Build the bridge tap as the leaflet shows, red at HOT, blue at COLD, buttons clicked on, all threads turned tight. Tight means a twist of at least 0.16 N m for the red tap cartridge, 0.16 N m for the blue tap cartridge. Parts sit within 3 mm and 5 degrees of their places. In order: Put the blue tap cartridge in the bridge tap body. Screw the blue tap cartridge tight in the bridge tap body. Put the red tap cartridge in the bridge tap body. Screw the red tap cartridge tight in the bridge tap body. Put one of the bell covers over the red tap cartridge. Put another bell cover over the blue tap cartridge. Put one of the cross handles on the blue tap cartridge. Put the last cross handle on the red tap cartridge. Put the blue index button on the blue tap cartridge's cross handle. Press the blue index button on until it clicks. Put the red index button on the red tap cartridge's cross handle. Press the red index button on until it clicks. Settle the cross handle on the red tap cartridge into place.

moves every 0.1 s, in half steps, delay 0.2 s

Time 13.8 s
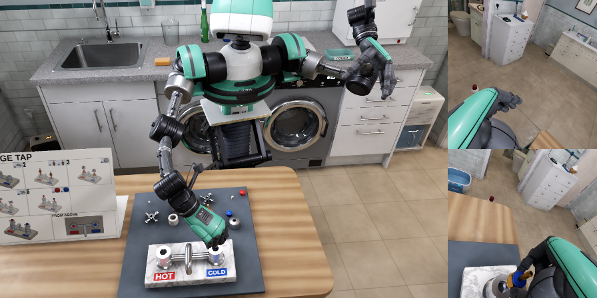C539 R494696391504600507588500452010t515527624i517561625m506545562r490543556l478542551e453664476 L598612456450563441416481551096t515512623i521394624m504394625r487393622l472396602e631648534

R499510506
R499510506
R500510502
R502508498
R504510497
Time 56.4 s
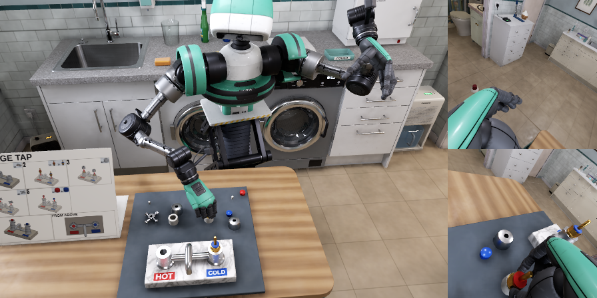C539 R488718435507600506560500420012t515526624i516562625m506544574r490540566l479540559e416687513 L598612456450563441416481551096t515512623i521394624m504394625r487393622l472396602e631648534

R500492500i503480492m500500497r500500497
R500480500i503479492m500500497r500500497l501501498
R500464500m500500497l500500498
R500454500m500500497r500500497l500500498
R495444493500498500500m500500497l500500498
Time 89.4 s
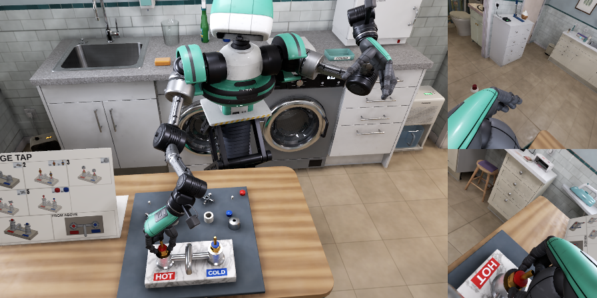C539 R456705390504600492410500456016t517524624i515566625m507545562r490542556l478542551e447680485 L598612456450563441416481551096t515512623i521394624m504394625r487393622l472396602e631648534

R499496496500384498500t499500500i500502500m499499507r500499506l500499504e424498536
R499496496500384498500t499501500m499500505
R499494496500384498500i500499500m500500502r500499504l500500502
R499494496499388496500m500500502
R499494496497422496500m500500502r500500502
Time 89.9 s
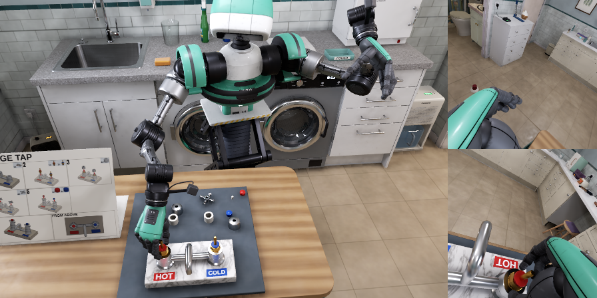C539 R457704390507600500493501400020t515522624i515572625m506543572r491541564l478540556e430680492 L598612456450563441416481551096t515512623i521394624m504394625r487393622l472396602e631648534

R500496498497466496500l500500501
hold
Rl501499501
Rt500501500i500499500l501499501
Rt500504500i500495500
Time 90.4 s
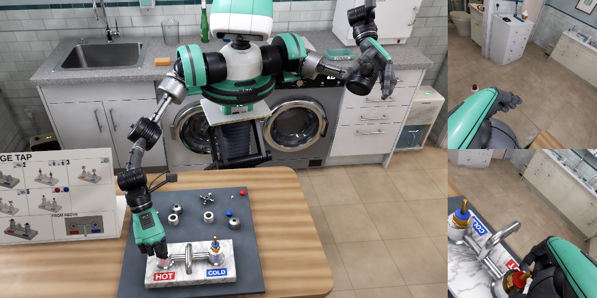C539 R457703390508600503538500407020t515522624i515571625m506543574r491540566l478540559e430677490 L598612456450563441416481551096t515512623i521394624m504394625r487393622l472396602e631648534

R500502498
R500504498t500504500i500495500
Rt500503500i500495500
R500502500t500498500i500495500
R500502500500502500500t500498500i500495500
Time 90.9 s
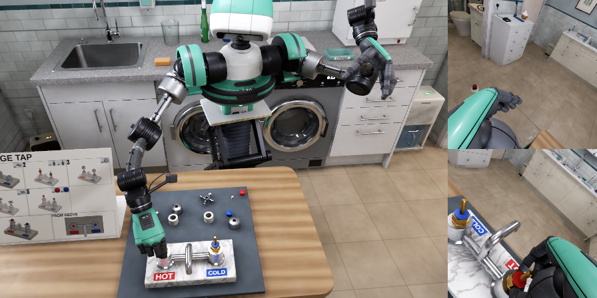C539 R457704390508600503538500407013t515526624i515565626m506543574r491540566l479539559e431677490 L598612456450563441416481551096t515512623i521394624m504394625r487393622l472396602e631648534

R498504502502538500500t500503500i500497499
R498504502502582502500t501515497i502486496m500500498r499500498l500500499
R499502504500608502500t502525492i504477490m500500497r500500497l500500497
R499500504498616502500t503529489i505472487m500500497l501500497
R501502504498618500500m500500497r500500497
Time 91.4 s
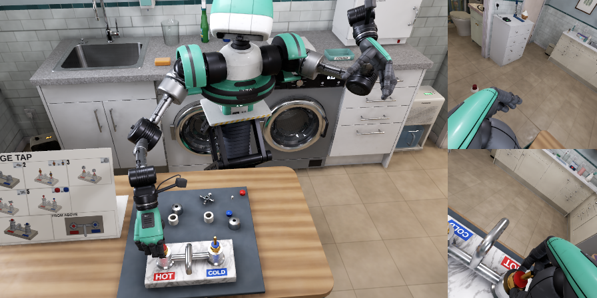C539 R457705390508600500491501400010t515527624i515562625m506543572r490540564l479539558e431680492 L598612456450563441416481551096t515512623i521394624m504394625r487393622l472396602e631648534

R501500504500616502500t503528490i505471487m500500497r500500497l501501498
R503500504500616502500m500500497l500500498
R503502504500616502500t505529490m500500497r500500497l500500498
R504502503500604502500m500500497l500500498
R502502502502586502500m500500497r500500497l500501498
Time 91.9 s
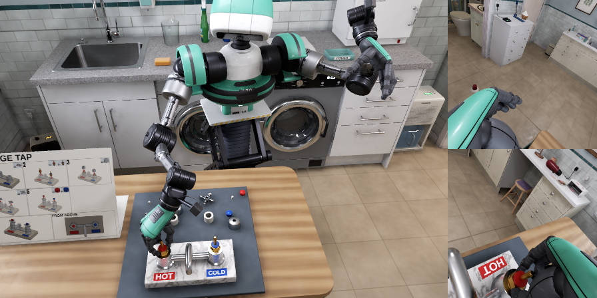C539 R456705390504600491409500458010t513528624i517561625m506544568r491540560l479539555e449679483 L598612456450563441416481551096t515512623i521394624m504394625r487393622l472396602e631648534

R502502502502574502500
R502502502502554502500t507529489m500501497r499501498l500501498
R502502502502526502500
hold
R500500500500500500500i503472487r500501499l500501499
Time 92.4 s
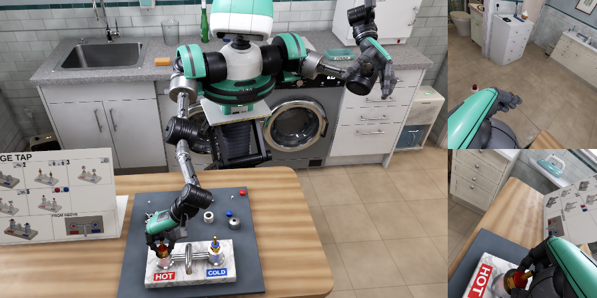C539 R456705391498600491401499513010t514528624i517562625m506544563r490541557l479541552e467664475 L598612456450563441416481551096t515512623i521394624m504394625r487393622l472396602e631648534

hold
Rt506527490
Rt503513497i501486496
Rt500499500i501500500r500499501l500499500
R500500500500482498500i500501500
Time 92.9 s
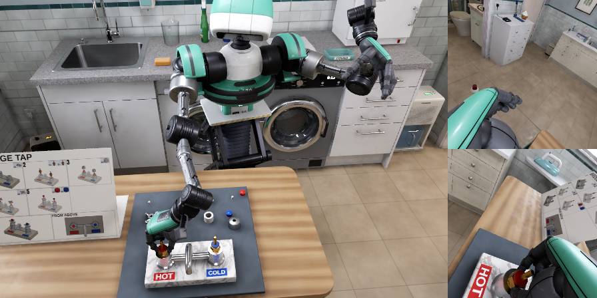C539 R456705391498600491401499514010t514528624i517562626m506545563r490542556l478542551e467664475 L598612456450563441416481551096t515512623i521394624m504394625r487393622l472396602e631648534

R500500498500454498500t500499500i500501500
R498500498500434500500t500498500i500501500
R496498499500420500500t500497500i501502500e418558537
R498498498500404500500t500495500i499506499m500499505r500500502l501499503
R498498498500390498500m500500506r500501505
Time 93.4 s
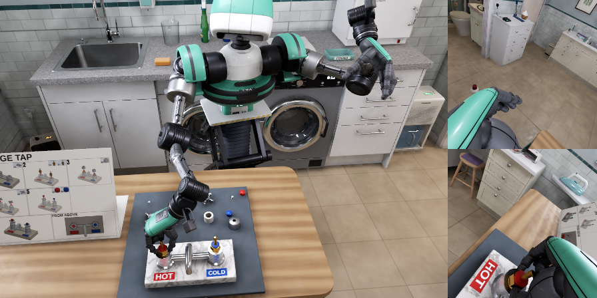C539 R456705390502600492404500471015t514525624i517566626m506545563r490540557l478541551e454677481 L598612456450563441416481551096t515512623i521394624m504394625r487393622l472396602e631648534

R498498498502384498500i498504500m500500506r500500505l501499506
R498496498500384498500t501501500m500500506
R499496496500384498500i499500500m500499505r500500502
R501496496499384496500r500500502l500500502
R501494496499384496500m500500502r500500502l500500502
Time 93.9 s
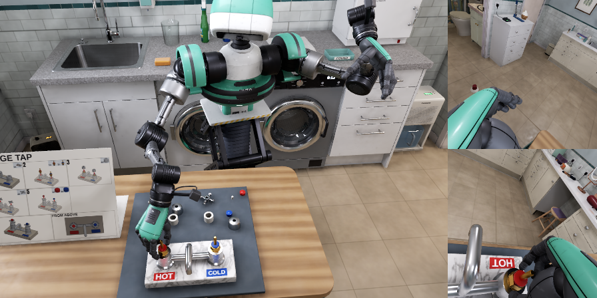C539 R457704390507600499475501403020t515522624i516571626m506544572r490541563l479539557e433682492 L598612456450563441416481551096t515512623i521394624m504394625r487393622l472396602e631648534

R499494496497406496500r500500502
R499494496497450496500r500500502
hold
hold
hold
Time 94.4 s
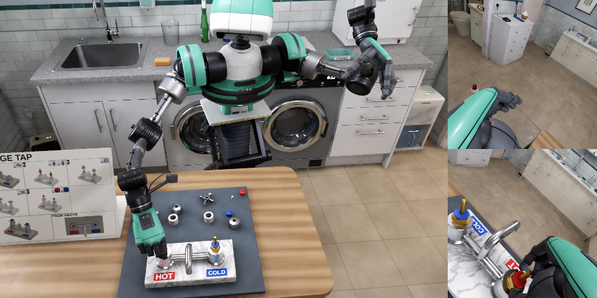C539 R457704390508600503538500407019t515523624i515571625m506543574r490541566l479539559e431677490 L598612456450563441416481551096t515512623i521394624m504394625r487393622l472396602e631648534

R500502500500476500500t500504500i500495500
R500502500500456500500
R500502500500464500500t500504500i500495500
R500502500t500504500i500495500
R500502500t500499500i500495500
